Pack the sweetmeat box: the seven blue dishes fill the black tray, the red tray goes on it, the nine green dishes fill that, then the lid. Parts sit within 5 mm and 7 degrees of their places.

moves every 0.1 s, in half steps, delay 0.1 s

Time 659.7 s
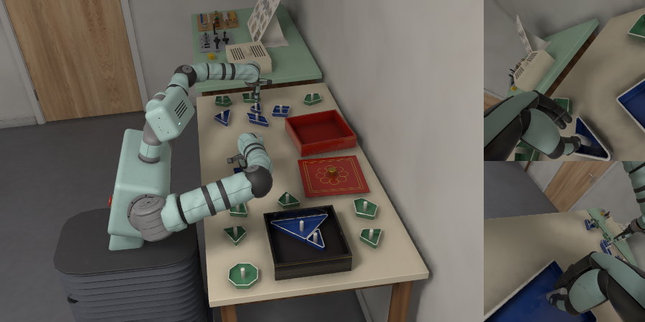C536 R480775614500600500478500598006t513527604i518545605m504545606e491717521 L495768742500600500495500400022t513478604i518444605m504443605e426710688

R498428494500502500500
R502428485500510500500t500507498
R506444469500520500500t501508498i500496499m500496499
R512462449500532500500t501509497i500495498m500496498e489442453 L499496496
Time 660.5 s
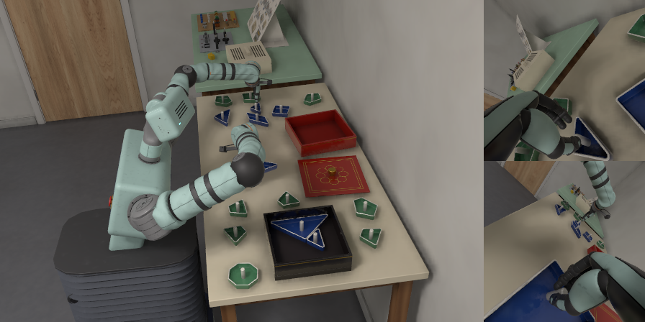C536 R485756599500600501514499599005t513527604i518544605m503545605e485694504 L495768742500600500495500400022t513478604i518444605m504443605e426710688

R525478414498558501500
R525480414498558501500
R525482414498558501500
R525484416498558501500
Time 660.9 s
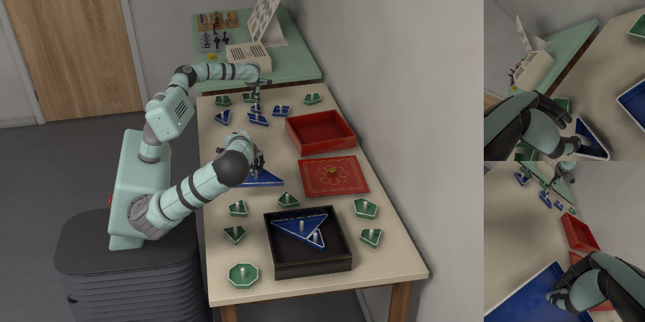C536 R492751578500600502560499580005t513527605i517545605m503545606e476682490 L495768742500600500495500400022t513478604i518444605m504443605e426710688

R525490416498558501500
R529496414496558499500e481494464
R532498416496558499500e492508465
R532498418498558501500e493510469
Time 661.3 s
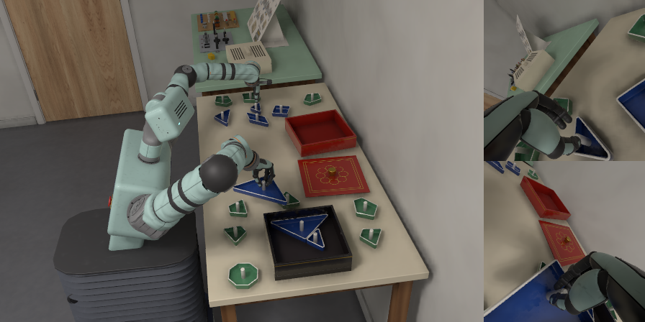C536 R498750560500600501588499547005t513527605i517545605m503545606e469678480 L495768742500600500495500400022t513478604i518444605m504443605e426710688

R535500419498558501500e496512472
R532500418498558499500t499510497m501495497e497512474
R527502413496558499500e493508477
R522502412496558501500e495512474
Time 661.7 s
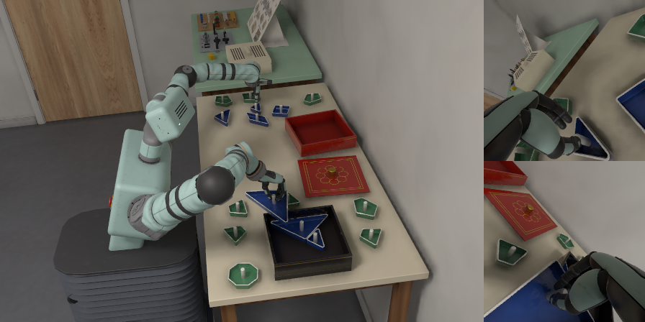C536 R506751542500600502600500505005t513528605i517545605m503545606e467681472 L495768742500600500495500400022t513478604i518444605m504443605e426710688

R520502411498558501500e495514474
R517504414498556499500e499518473
R513506423496550499500e501516481
R511508438496540501500e499508490
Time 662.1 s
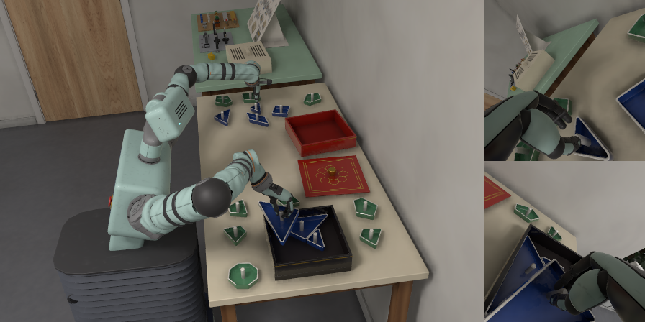C536 R510752523500600502593500463005t512528605i517545605m503545606e465684464 L495768742500600500495500400022t513478604i518444605m504443605e426710688

R510506455498528501500e501504498
R506504471498518501500
R500500485498508501500
hold
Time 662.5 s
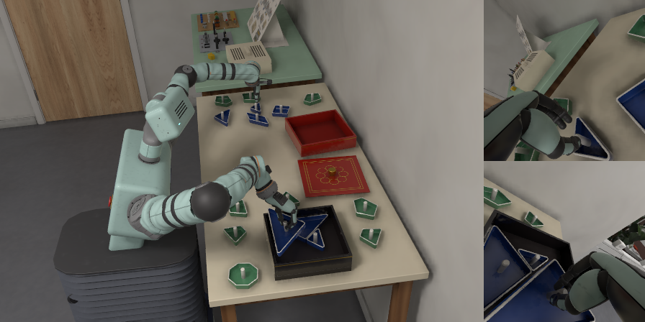C536 R512754515500600501584500446005t512528605i517545605m503545606e464685462 L495768742500600500495500400022t513478604i518444605m504443605e426710688

hold
hold
R499498498499500502500
R502500499495500506500i500496499m500494497
R502502501495500510500
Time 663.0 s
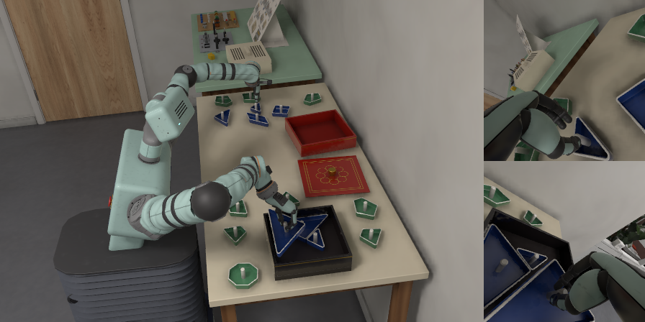C536 R512754515499600500584501446005t512528605i517545605m503545606e465685462 L495768742500600500495500400022t513478604i518444605m504443605e426710688

R502504501495500510500
R502510499496498507500
R499520498497498505500
R498536499499500502500
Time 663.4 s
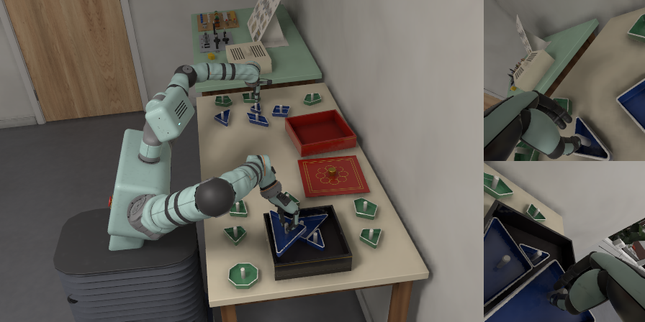C536 R513756515492600496584504446005t512528605i518544605m502545606e467685466 L495769742500600500495500400022t513478604i518444605m504443605e426710688

R498548499
R496546501
R493538506
R492528507
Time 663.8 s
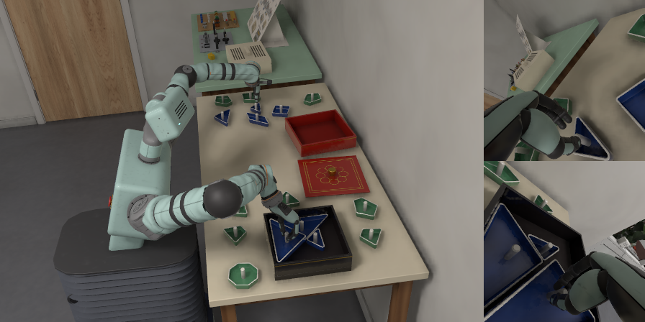C536 R513766516491599495584505446005t512528605i518544605m502545606e472688468 L495768742500600500495500400022t513478604i518444605m504443605e426710688

R491520505
R494510502
hold
hold
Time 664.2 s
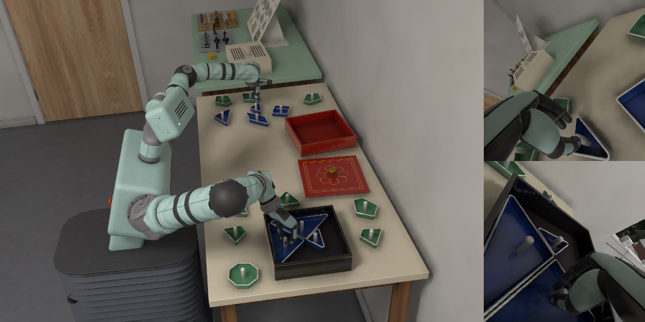C536 R512771517491600495584505446004t512528604i518544605m502545606e474690470 L495768742500600500495500400022t513478604i518444605m504443605e426710688

R498498499 L494504495
R498498499500498500500t500508497i500497499 L492512494
R496498501i500498499 L494518495
R496498501500498500500t500506498m501496498 L497522497t500498500i500502500m500502500
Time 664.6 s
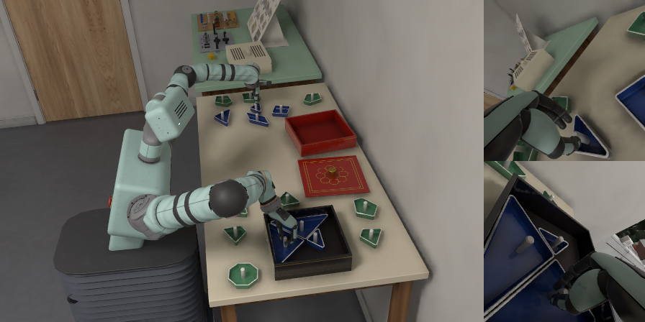C536 R512771517491599495585505447004t512528604i518544605m502545606e474690470 L494770742500600500495500400022t513478604i518444605m504443605e425711688

Rt500502500i500499500m500499500 L499518496t500496500i500504500m500504500
Rt500499500i500501500m500501500 L498510499m500504500
Rt500499500i500501500m500501500 L498502499t500497500i500504500m500504500
Rt500498500i500502500m500502500 Lt500497500i500504500m500504500
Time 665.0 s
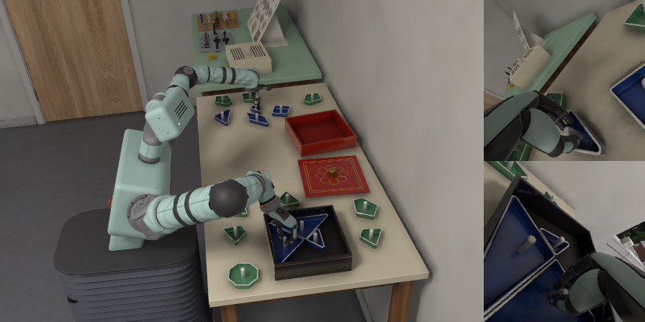C536 R511771518491599495585505448006t512527605i518545605m502546606e474690470 L494775742500600500495500400015t513475604i518447605m504447605e426712688

Rt500498500i500503500m500502500 Li500504500m500504500
Rt500495500i500508500m500507499 Lt499497500i500504500m500505500
Ri500508500m500508499 Lt499497500i500505500m500505500
Rt501499500m501506500 Lt500499500i500505500m499500500
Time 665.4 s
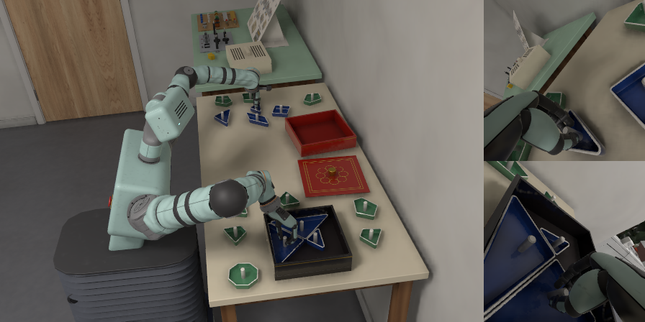C536 R511772518491599495585505448012t512524604i518549605m502549606e474690470 L494775742500600500495500400008t513472604i518451605m504451605e426712688

Lt500502500i500505500
Lt500498499i499501499m500502499
Lt500493498i499502498m501504499
Lt500495499m501503499
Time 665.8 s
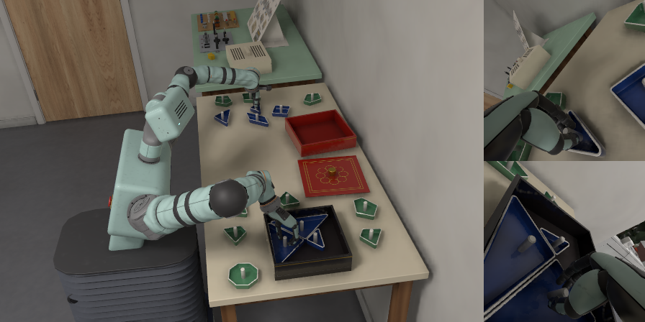C536 R511772518491599495585505448020t512523604i518555605m503555605e474690470 L494775742500600500495500400007t513473604i518455606m503451605e426712688

R497494497 L497492497t500495499
R497480497 L497476497
R499464498t500499500i500502500m500501500 L497458497502498499500i500502500
R503446497500496500500 L498440494t500496499m500503499
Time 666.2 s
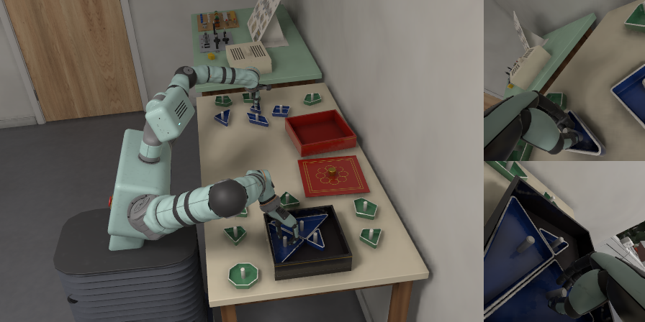C536 R511770518491599495585505448019t513523604i518555605m503555606e473689470 L494774742500600500495500400005t513472604i517455604m504452605e425711688

R508432491500490500500 L500432487500502500500
R520430482501476498500 L505446467500506500500
R531436470503462497500 L509464443500510500500t500495499
R529444458505454496500 L518474418500514500500t500494499i500503499
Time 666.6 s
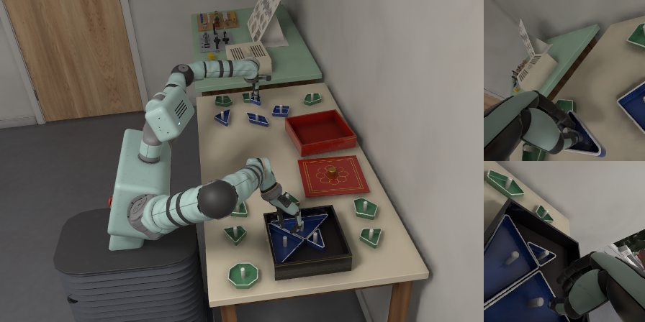C536 R514757516492600494590504456021t513522604i518557605m503556606e467687463 L495762739500600500494500400005t513472604i518455605m504452606e422709688

R523448452507448494500 L522480402500518500500m500504498
R519450451507448494500 L523484393500520500500
R518454455505450494500 L523486391498520501500
R520460461503454497500 L521488394498520501500
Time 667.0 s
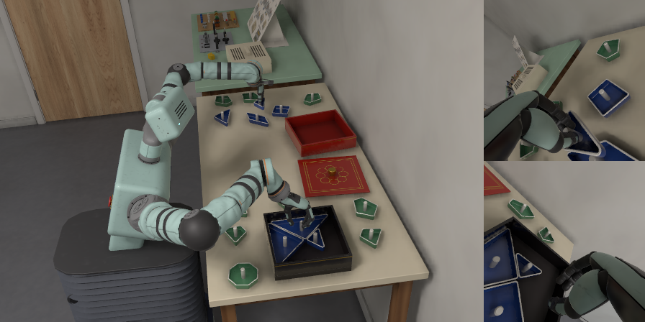C536 R520745506497600497600503492021t513522604i518557605m503556606e456695447 L500758719501600501481501402005t513471605i518455605m504452605e419708688

R522464467503460497500 L523488393498522501500
R517474474503470497500 L525488393498522501500e532482487
R511482482504480499500 L525488393498520501500e537478483
R505490490502488499500 L523488393498520501500e540478480
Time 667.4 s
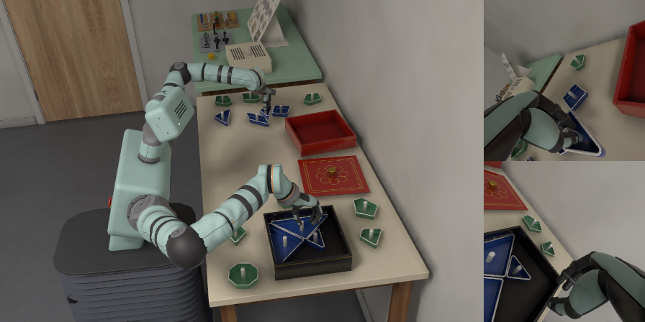C536 R525738499500600499598500522021t513522604i518557605m503556606e451700441 L506756696501600501466501406005t513471605i518455605m503453605e423706687

L521488394498520501500
L521488394498520501500
L523490393499520502500
L523490393500522500500
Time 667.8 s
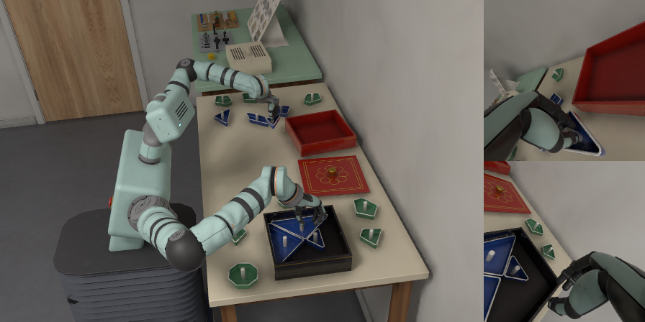C536 R526737498500600500596500527021t513522604i518557605m503556606e450701440 L511754672501600501452501412005t513471605i518455605m503453605e431701683

L521490394500522500500
L521490394498520501500
L522490396498520501500
L522492396498520501500
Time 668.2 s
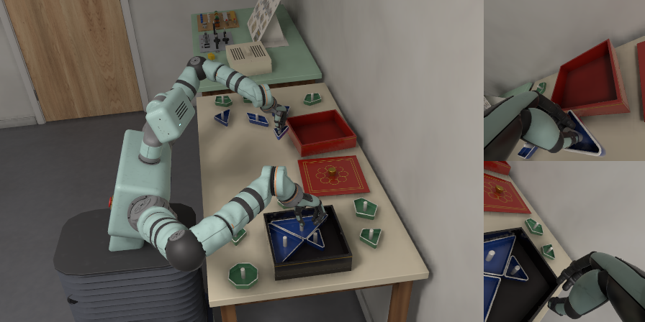C536 R526737498500600500596500527021t513522604i518557605m503556606e450701440 L516752652500600501440501420005t513471605i518455605m503453605e443696675

L524492395498520499500e555484445
L524492395499520498500e553484439
L522492396500520500500e551488437
L522492396498522501500e549498438
